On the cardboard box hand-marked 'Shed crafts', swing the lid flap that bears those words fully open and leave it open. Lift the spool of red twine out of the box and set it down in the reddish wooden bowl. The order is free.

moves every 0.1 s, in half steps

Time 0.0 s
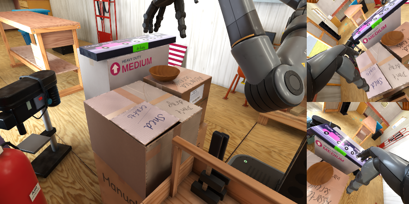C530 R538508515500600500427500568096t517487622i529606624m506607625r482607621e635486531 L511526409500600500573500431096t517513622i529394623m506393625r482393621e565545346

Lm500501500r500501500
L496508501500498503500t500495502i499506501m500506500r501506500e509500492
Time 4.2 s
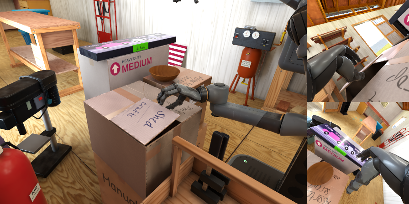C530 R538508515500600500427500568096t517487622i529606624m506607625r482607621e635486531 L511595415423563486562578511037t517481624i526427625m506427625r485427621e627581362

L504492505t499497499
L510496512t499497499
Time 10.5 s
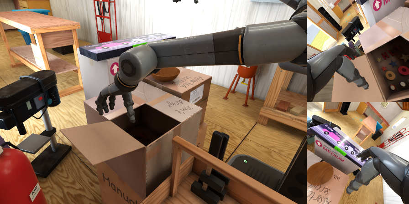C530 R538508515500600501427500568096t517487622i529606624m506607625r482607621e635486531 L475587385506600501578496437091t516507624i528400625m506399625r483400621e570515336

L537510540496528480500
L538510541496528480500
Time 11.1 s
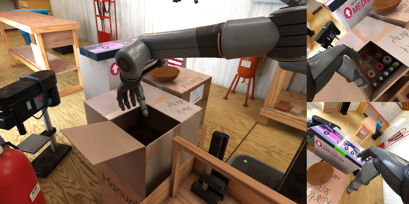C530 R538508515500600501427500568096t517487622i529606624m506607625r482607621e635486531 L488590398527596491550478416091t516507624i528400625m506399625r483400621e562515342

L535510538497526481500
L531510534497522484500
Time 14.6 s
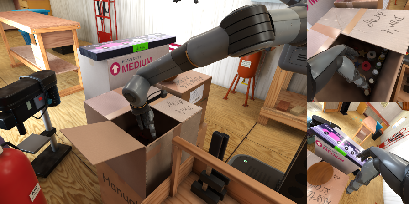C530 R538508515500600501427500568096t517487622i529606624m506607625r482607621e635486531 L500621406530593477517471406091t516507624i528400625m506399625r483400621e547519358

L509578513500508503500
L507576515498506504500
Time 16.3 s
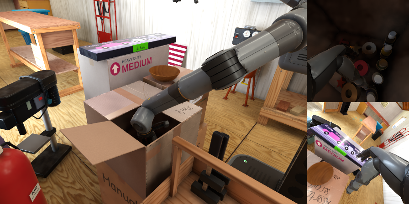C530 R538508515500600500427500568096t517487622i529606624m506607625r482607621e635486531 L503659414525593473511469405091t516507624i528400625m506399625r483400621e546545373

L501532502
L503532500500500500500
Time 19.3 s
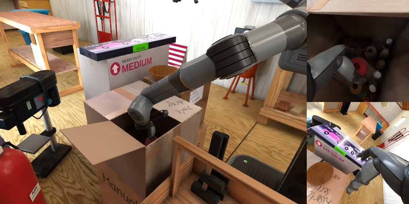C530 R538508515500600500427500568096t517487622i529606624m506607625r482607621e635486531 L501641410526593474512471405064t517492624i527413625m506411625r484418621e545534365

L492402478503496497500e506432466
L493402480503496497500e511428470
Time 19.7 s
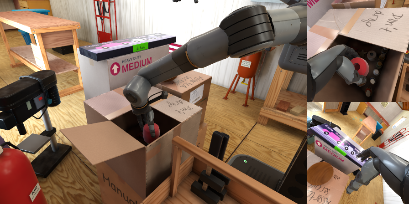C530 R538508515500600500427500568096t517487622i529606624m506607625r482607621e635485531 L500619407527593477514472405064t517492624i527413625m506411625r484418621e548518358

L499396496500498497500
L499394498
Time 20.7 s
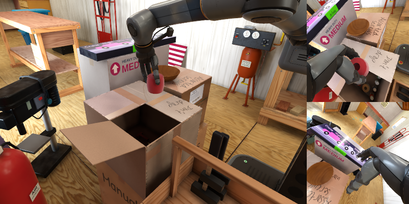C530 R538508515500600501427500568096t517487622i529606624m506607625r482607621e635486531 L504574427528593476513471405064t517492624i527413625m506411625r484418621e553500355

L520496604500502500500
L520498607
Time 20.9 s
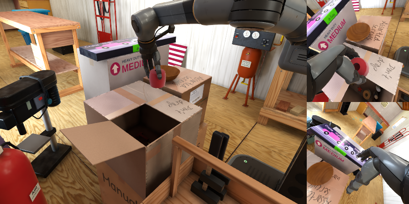C530 R538508515500600501427500568096t517487622i529606624m506607625r482607621e635486531 L506574439528593475513471405064t517492624i527413625m506411625r484418621e549504358

L520500607498502501500e462538548
L521500605e464536554
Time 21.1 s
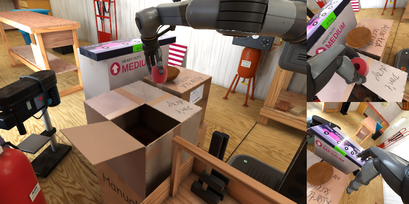C530 R538508515500600501427500568096t517487622i529606624m506607625r482607621e635485531 L508574450527593474512470405064t517492624i527413625m506411625r484418621e545509364

L520498604e467532560
L522500602500502500500
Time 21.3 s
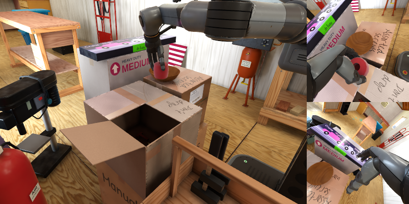C530 R538508515500600501427500568096t517487622i529606624m506607625r482607621e635486531 L510573462527593474512470405064t517492624i527413625m506411625r484418621e541513371

L519500599
L519504594500502503500
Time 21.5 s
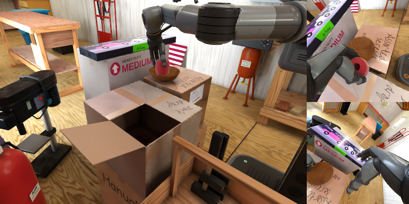C530 R538508515500600501427500568096t517487622i529606624m506607625r482607621e635486531 L512574473527593473511470405064t517492624i527413625m506411625r484418621e538517379

L517504588
L517508582
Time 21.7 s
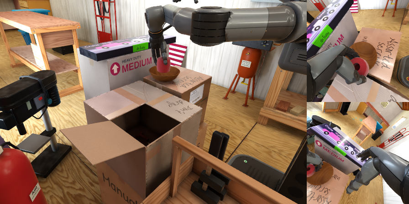C530 R538508515500600501427500568096t517487622i529606624m506607625r482607621e635486531 L514574482526593473511469405064t517492624i527413625m506411625r484418621e536519387

L517510575
L515512566
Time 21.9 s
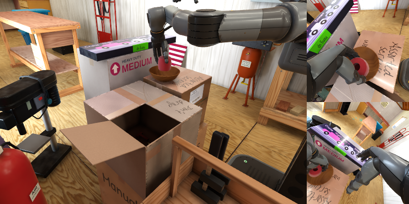C530 R538508515500600501427500568096t517487622i529606624m506607625r482607621e635486531 L516576490526593473511469405064t517492624i527413625m506411625r484418621e535522394

L510512552500502500500
L508508538
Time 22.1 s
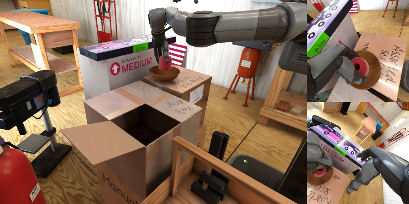C530 R538508516500600501427500568096t517487622i529606624m506607625r482607621e635486531 L517577496526593472510469406064t517492624i527413625m506411625r484418621e534523400

L504502520
hold
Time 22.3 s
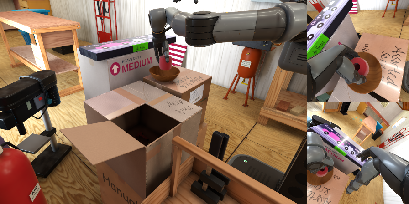C530 R538508516500600500427500568096t517487622i529606624m506607625r482607621e635486531 L517577497526593472510469405064t517492624i527413625m506411625r484418621e535524403

hold
hold
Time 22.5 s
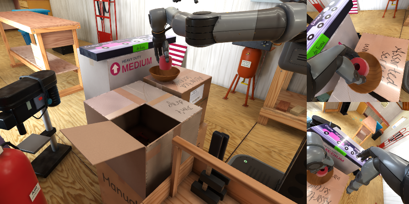C530 R538508515500600501427500568096t517487622i529606624m506607625r482607621e635486531 L517577497526593473510469405064t517492624i527413625m506411625r484418621e535524403

L500514497
L499530496
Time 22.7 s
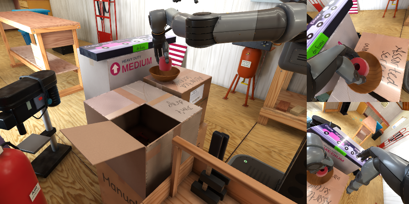C530 R538508515500600500427500568096t517487622i529606624m506607625r482607621e635486531 L517579497526593473510469405064t517492624i527413625m506411625r484418621e535524402

L499540496t500484499e502508496
L498542494
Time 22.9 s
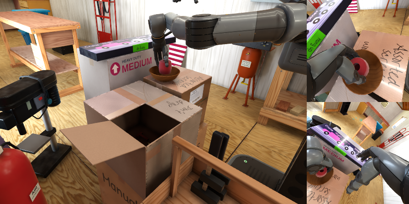C530 R538508515500600500427500568096t517487622i529606624m506607625r482607621e635486531 L517584496526593473510469405063t516492624i527413625m506411625r484418621e535526402

L499542496
L500540497
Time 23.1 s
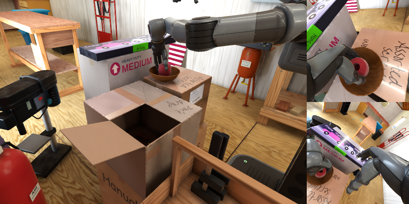C530 R538508515500600500427500568096t517487622i529606624m506607625r482607621e635486531 L517589496526593473510469405063t516492624i527413625m506411625r484418621e535527402

L500528500
L500520500
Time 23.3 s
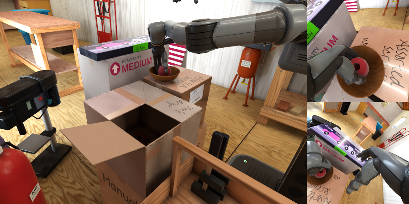C530 R538508515500600500427500568096t517487622i529606624m506607625r482607621e635486531 L517591496526593473510469405063t516492624i527413625m506411625r484418621e535529402

L502516499500500503500
L502516499
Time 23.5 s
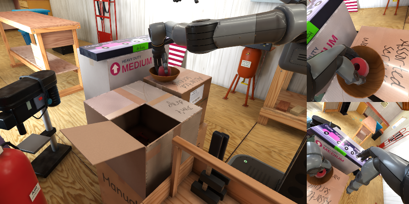C530 R538508515500600501427499568096t517487622i529606624m506607625r482607621e635486531 L517592496525593473511470405063t516492624i527414625m506412625r484418621e535529402

L500516497
L500514497
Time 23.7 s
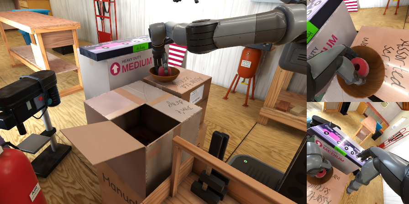C530 R538508515500600501427499568096t517487622i529606624m506607625r482607621e635486531 L517592496525593473511470405063t516493624i527414625m506412625r484418621e535529403

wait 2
L500510497499500498500t501491500i500504500m500503500
L500508497t501500500i500500501m500501500
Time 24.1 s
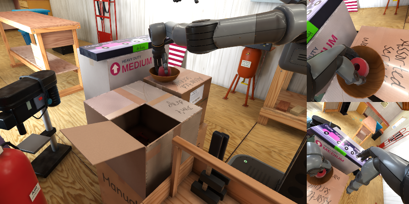C530 R538508515500600501427499568096t517487622i529606624m506607625r482607621e635486531 L517592496525593473511469405064t516493624i527414625m506412625r484418621e535529403

L500504497t500501500i500499500m500499500r500499500
L500498497t500501500i500498500m500498500r500498500
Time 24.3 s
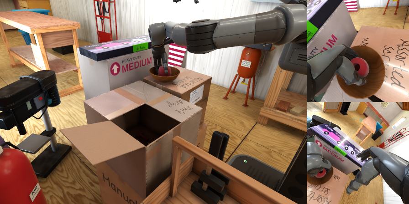C530 R538508515500600500427500568096t517487622i529606624m506607625r482607621e635486531 L517592496525593473511469405066t516495623i527413626m506411625r484418621e535529403

L500482497t500501500i500498499m500497500r500497500
L499464498t500502500i500497500m500497500r500496500
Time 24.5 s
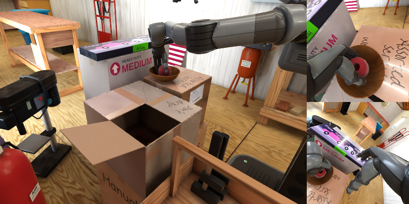C530 R538508515500600500427500568096t517487622i529606624m506607625r482607621e635486531 L517591496525593472511469406068t516495624i527412625m506410625r484416621e535529402

L500448500t500509500i501492500m500492500r499487500
L503438500t500513500i501489501m500488500r498483500
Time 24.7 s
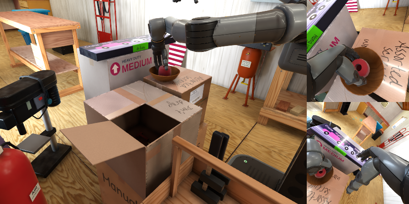C530 R538508515500600500427500568096t517487622i529606624m506607625r482607621e635486531 L517585496525593473511469405074t516498624i528409625m506407625r484412622e535527402

L505432496t501515498i501489499m500486500r499484500
L509430489i501493499r499491499e497464481
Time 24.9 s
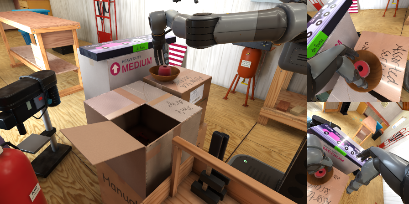C530 R538508515500600500427500568096t517487622i529606624m506607625r482607621e635486531 L517578496525593473511469405093t516509623i528400625m506398625r483399622e535524401

L522430479i501494499r499494499
L529428470
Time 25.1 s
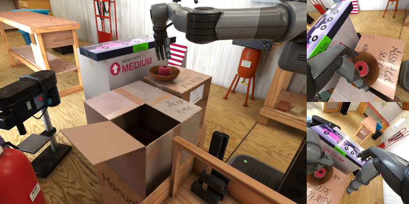C530 R538508516500600500427500568096t517487622i529606624m506607625r482607621e635486531 L519570493525593472511469405096t517512622i529396624m506393625r482395621e534520398

L534434466i500498499
L534442466
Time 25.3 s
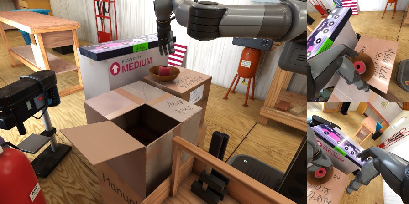C530 R538508515500600500427500568096t517487622i529606624m506607625r482607621e635486531 L523563489525593473511469405096t517513622i529396624m506393625r482393621e535516393

L525456474
L515472484500500497500
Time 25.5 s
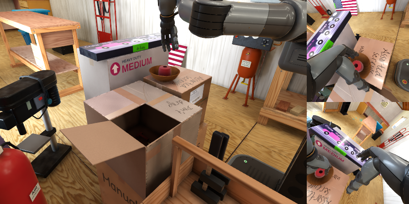C530 R538508515500600500427500568096t517487622i529606624m506607625r482607621e635486531 L526558486524593472511469405096t517513622i529398625m506393625r482393621e535514389

L508486494
hold
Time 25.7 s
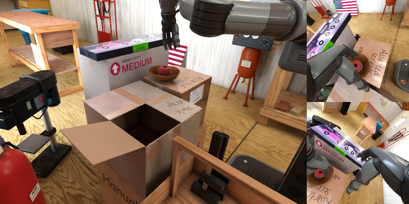C530 R538508515500600500427500568096t517487622i529606624m506607625r482607621e635486531 L527556485525593473510469405096t517513622i529398625m506393625r482393621e535513388

hold
hold
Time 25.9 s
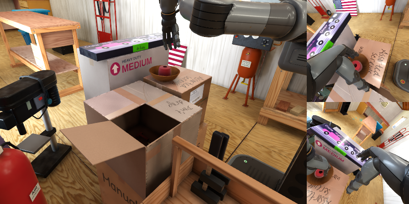C530 R538508515500600500427500568096t517487622i529606624m506607625r482607621e635486531 L527556485525593473510469405096t517513622i529398625m506393625r482393621e535513388

hold
hold
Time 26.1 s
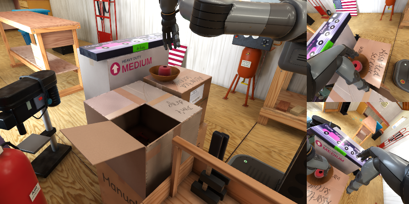C530 R538508515500600500427500568096t517487622i529606624m506607625r482607621e635486531 L527556485526593473510469405096t517513622i529398625m506393625r482393621e535513388

hold
hold
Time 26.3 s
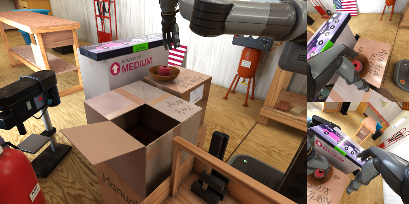C530 R538508515500600500427500568096t517487622i529606624m506607625r482607621e635486531 L527556485526593473510469405096t517513622i529398625m506393625r482393621e535513388

hold
L500500500
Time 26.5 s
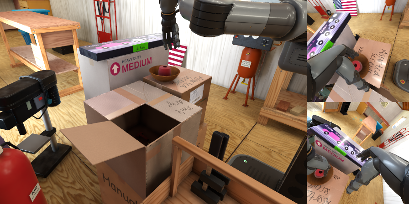C530 R538508515500600500427500568096t517487622i529606624m506607625r482607621e635486531 L527556485526593473510469405096t517513622i529398625m506393625r482393621e535513388

done
